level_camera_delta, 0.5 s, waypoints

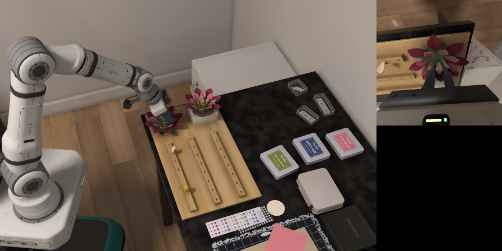R -88 1208 1063, 36 93 12, -30 -1 96, 19. Base. Camera 1258, -1 76 65, 100 2 0

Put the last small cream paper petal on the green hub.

R504470429497498508506 B500500500
